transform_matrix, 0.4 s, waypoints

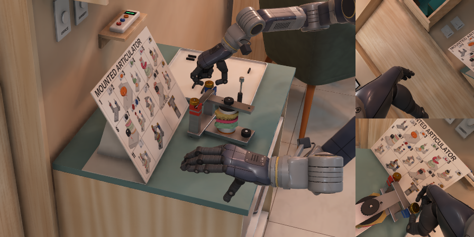R 492 -256 119, -1 -1 -100, 100 7 -1, 21, tips 17 22 106, 17 72 108, 7 43 71, -10 40 62, -22 40 56. L 531 386 279, 65 -17 -74, -72 19 -67, 96, tips 15 12 123, 21 -106 124, 4 -106 125, -13 -107 122, -28 -104 102. Base. Camera 618 1324 1054, -2 -83 -56, -100 0 3
right matrix: -0.075 0.997 -0.012 0.492 0.997 0.075 -0.008 -0.256 -0.007 -0.013 -1.000 0.119; gripper: 0.021; thumb: 0.017 0.022 0.106; index: 0.017 0.072 0.108; middle: 0.007 0.043 0.071; ring: -0.010 0.040 0.062; little: -0.022 0.040 0.056
left matrix: -0.257 -0.718 0.647 0.531 -0.966 0.189 -0.174 0.386 0.002 -0.670 -0.743 0.279; gripper: 0.096; thumb: 0.015 0.012 0.123; index: 0.021 -0.106 0.124; middle: 0.004 -0.106 0.125; ring: -0.013 -0.107 0.122; little: -0.028 -0.104 0.102
base: 0.000 0.000 0.000

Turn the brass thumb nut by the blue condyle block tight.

right matrix: -0.733 0.680 -0.002 0.494 0.680 0.733 -0.001 -0.256 0.001 -0.002 -1.000 0.119; middle: 0.007 0.044 0.073; ring: -0.010 0.040 0.066; little: -0.022 0.040 0.058
left matrix: -0.257 -0.719 0.646 0.532 -0.966 0.189 -0.174 0.386 0.003 -0.669 -0.743 0.279
